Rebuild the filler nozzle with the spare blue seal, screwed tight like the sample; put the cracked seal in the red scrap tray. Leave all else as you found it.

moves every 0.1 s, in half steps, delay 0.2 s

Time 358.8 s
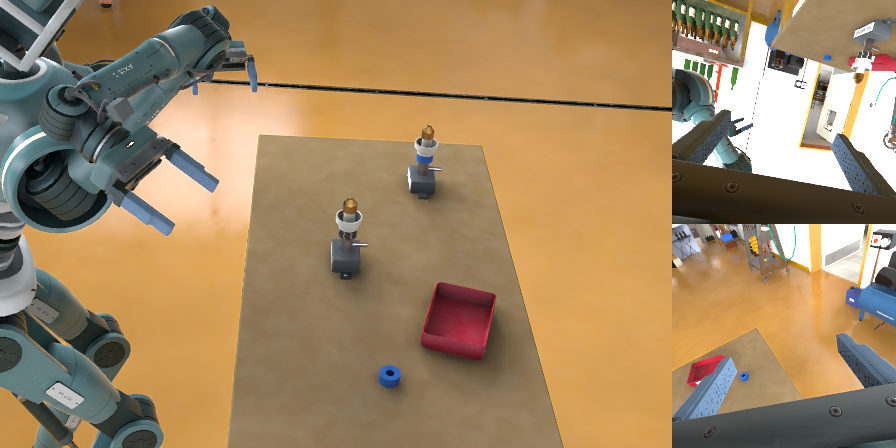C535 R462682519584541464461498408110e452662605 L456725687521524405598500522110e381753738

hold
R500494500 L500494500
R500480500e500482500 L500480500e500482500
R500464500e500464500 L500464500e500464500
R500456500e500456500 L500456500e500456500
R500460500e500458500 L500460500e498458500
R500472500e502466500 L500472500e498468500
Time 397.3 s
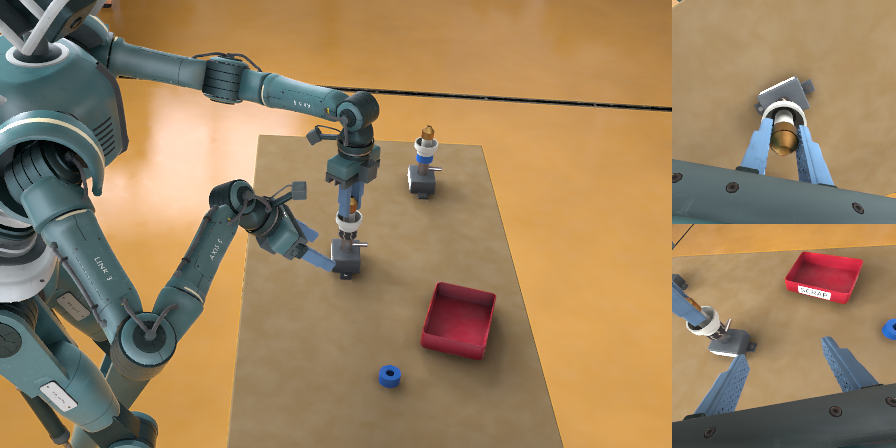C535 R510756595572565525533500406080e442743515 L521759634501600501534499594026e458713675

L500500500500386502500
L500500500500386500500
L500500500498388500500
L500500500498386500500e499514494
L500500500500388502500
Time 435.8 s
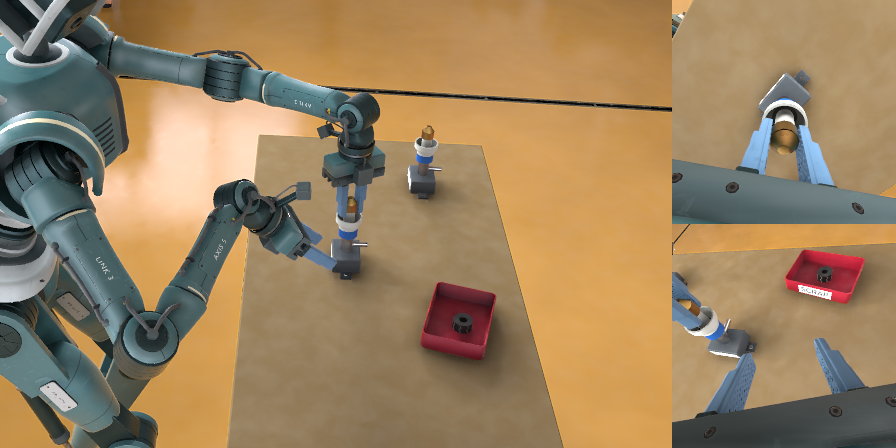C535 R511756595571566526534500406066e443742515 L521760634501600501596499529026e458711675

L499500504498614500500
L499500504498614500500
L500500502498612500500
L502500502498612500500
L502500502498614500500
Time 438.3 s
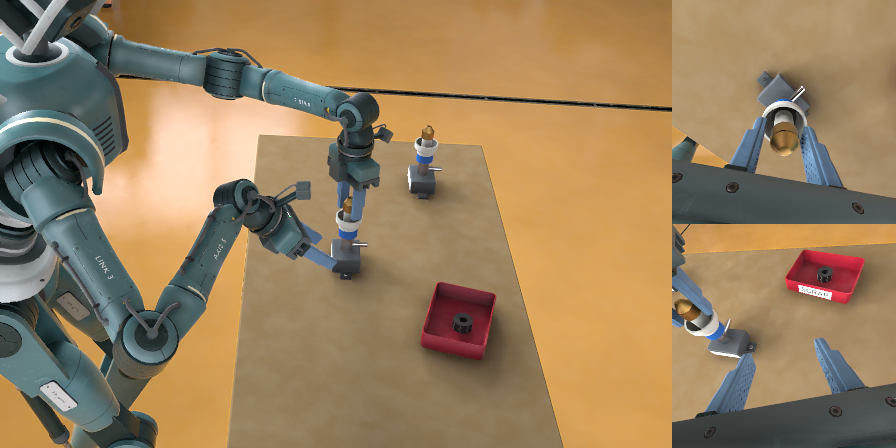C535 R511756595571566526534500406066e443742515 L521760634501600500569499428038e458711676

L500500500500386502500
L500500500500386500500
L500502500500386500500
L500500500500388500500
L500500500500388500500
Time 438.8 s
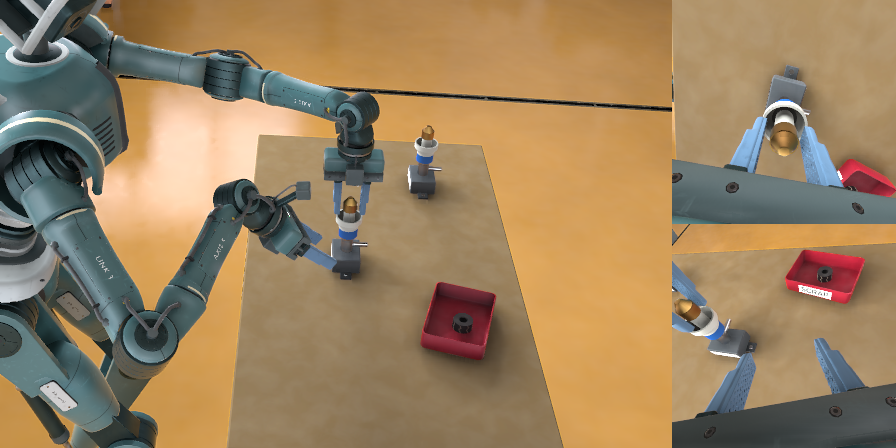C535 R511756595571566526534500406066e443742515 L521760634501600500597499524038e458712676

L500500500500386500500
L500500500500386502500e499510492
L500500500500386502500
L500502500500386500500
L500500500502386500500
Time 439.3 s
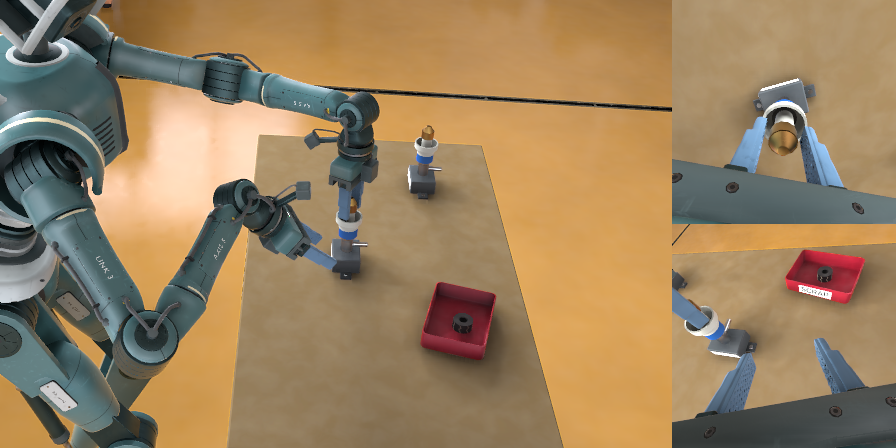C535 R511756595571566526534500406066e443742515 L521760634500600500529500596038e458714675

L500500500500388500500
L500500500500388500500
L500500502500386502500
L500500500500386502500
L500500498502388500500e496512487
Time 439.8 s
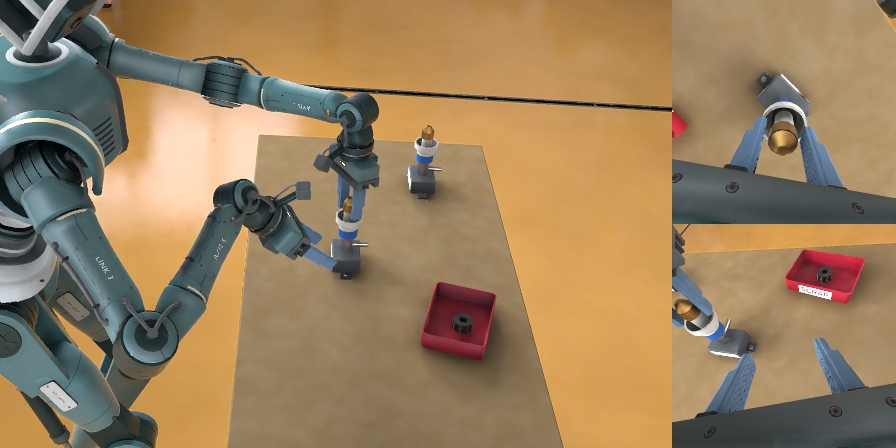C535 R511756595571566526534500406066e443742515 L521760634501600500432501573038e458715675

L500500500502386500500
L498502500500386500500
L500502502500388500500
L500500500500392500500
L500500498500404500500
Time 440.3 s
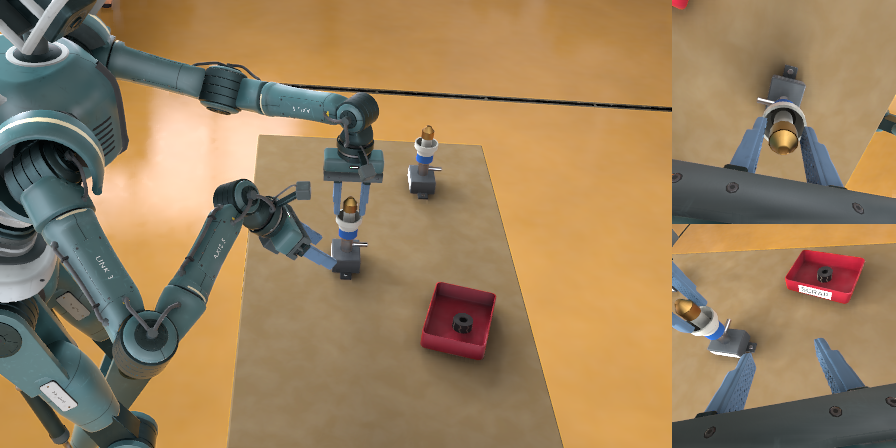C535 R511756595571566526534500406066e443742515 L521760634501600500402501479038e457718673

L500500498500440500500
L500500500
hold
L500500500500500500462
L500500500
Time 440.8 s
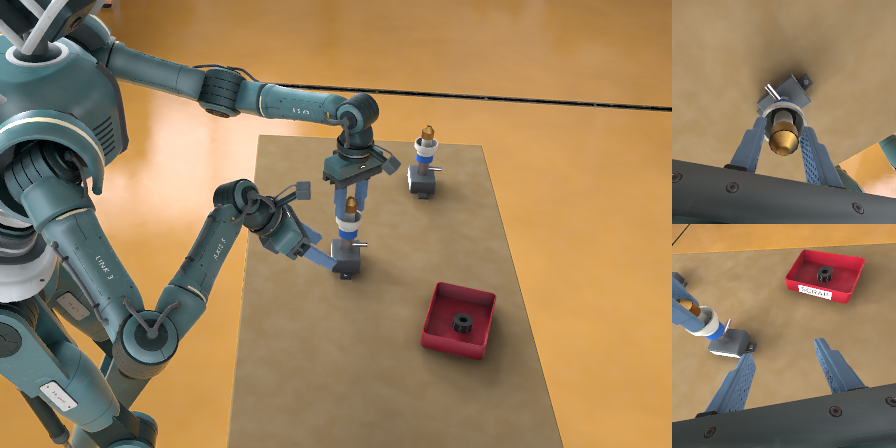C535 R511756595571566526534500406066e443742515 L521760634501600500422501437038e457718672

hold
hold
hold
hold
L500500500500508500500
L500500500500544500500
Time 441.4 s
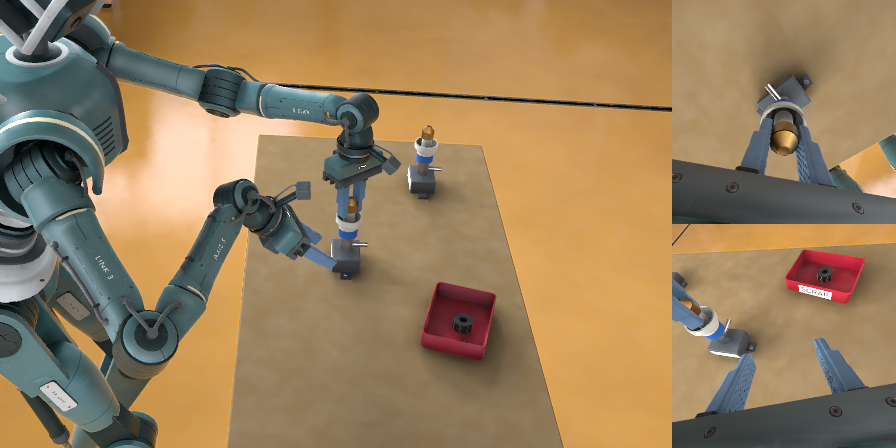C535 R511756595571566526534500406066e443742515 L521760634501600500422501437026e457718672

L500500500500582500500
L500500500500604500500
L500500500500610500500
L500498500500612500500
L500498500500614500500
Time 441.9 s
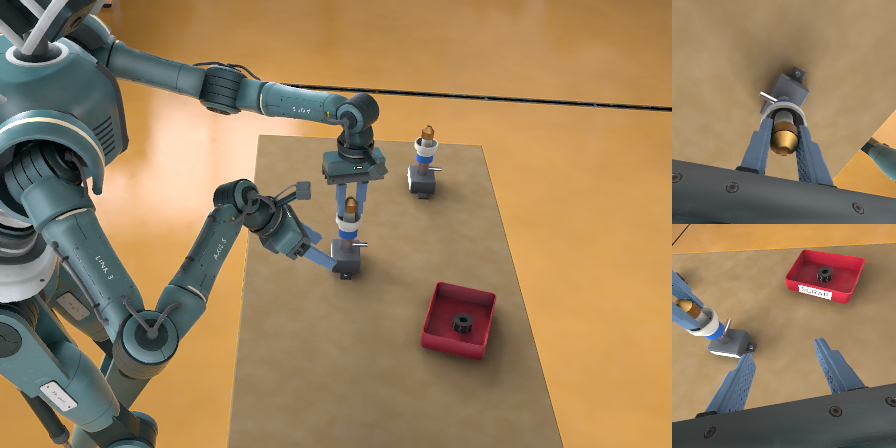C535 R511756595571566526534500406066e443742515 L521760634501600500400501503026e457716673

L500498500500614500500
L498498500500614500500
L498498500500614500500
L498498500500612500500e500500502
L498498500500614500500
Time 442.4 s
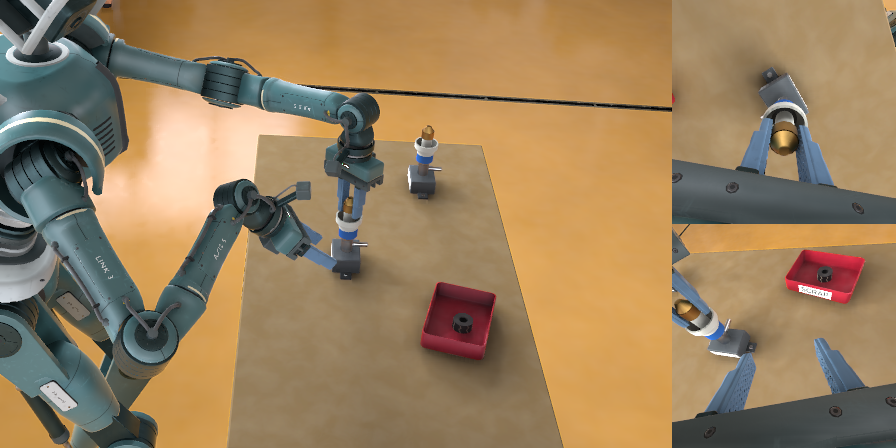C535 R511756595571566526534500406066e443742515 L521760634501600500443500582026e458714674

L498498500498614500500
L498498502498614500500
L498498502498612500500
L498498502498614500500
L498498502498614500500
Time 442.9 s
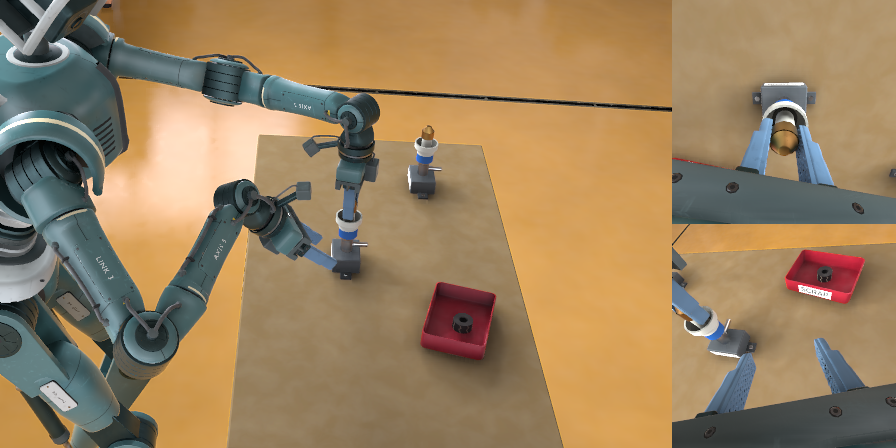C535 R511756595571566526534500406066e443742515 L521760634501600501542499591026e458713675

L500498502498612500500
L500498502498614500500
L500498502498614500500
L500498502498614500500
L500498502498612500500
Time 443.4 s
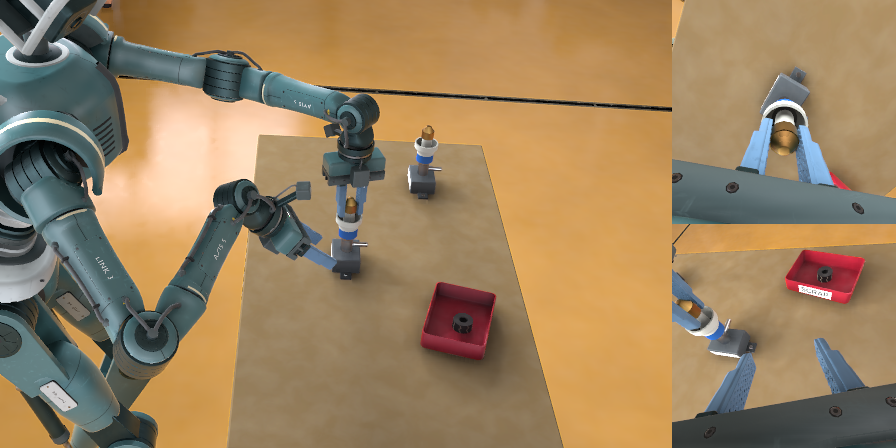C535 R511756595571566526534500406066e443742515 L521760634501600501600499509026e458711675

L500498502498612500500
L500498502498614500500
L502498502498614500500e497502504
L502498502498614500500
L502498502498612500500
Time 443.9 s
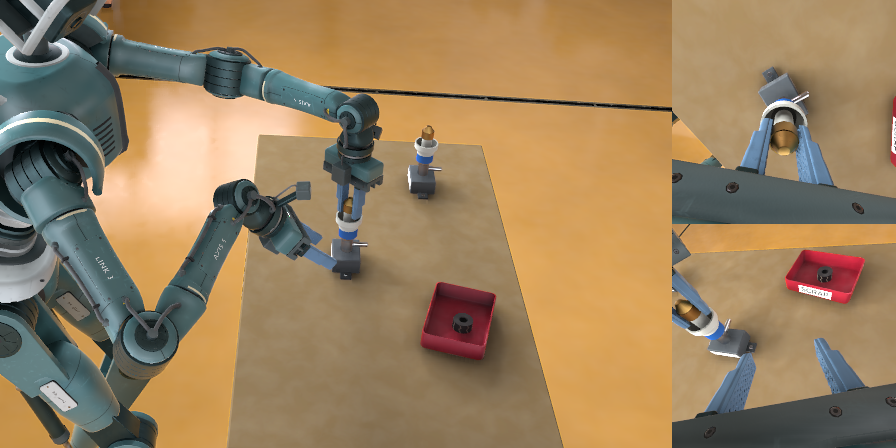C535 R511756595571566526534500406066e443742515 L521760634501600501558500418026e458710676

L502498502498606500500
L502498502498596500500
L502498500498560500500
hold
hold
